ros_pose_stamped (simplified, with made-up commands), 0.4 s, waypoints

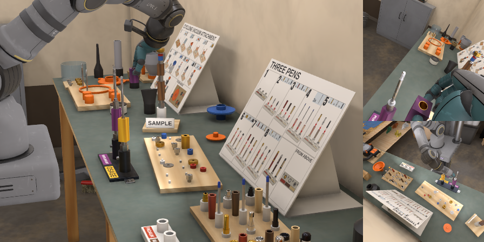R 408 273 1024, -34 5 -94, 15 99 0, 9, tips 14 23 91, 15 53 92, 5 37 56. Base. Camera 91 -1221 1339, 27 92 -28, 96 -29 -1
pose: {position: {x: 0.4077, y: 0.2728, z: 1.0237}, orientation: {x: -0.074, y: -0.982, z: -0.013, w: 0.176}}
gripper: {position: 0.0091}
thumb: {thumb_x: 0.0145, thumb_y: 0.0235, thumb_z: 0.0907}
index: {index_x: 0.0147, index_y: 0.0529, index_z: 0.0919}
middle: {middle_x: 0.0052, middle_y: 0.0374, middle_z: 0.0559}
base: {forward: 0.0000, left: 0.0000, turn_left: 0.000}

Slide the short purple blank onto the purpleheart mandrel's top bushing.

pose: {position: {x: 0.3799, y: 0.3118, z: 1.0594}, orientation: {x: -0.004, y: -0.984, z: -0.002, w: 0.180}}
gripper: {position: 0.0051}
thumb: {thumb_x: 0.0150, thumb_y: 0.0251, thumb_z: 0.0898}
index: {index_x: 0.0156, index_y: 0.0495, index_z: 0.0907}
middle: {middle_x: 0.0052, middle_y: 0.0369, middle_z: 0.0563}
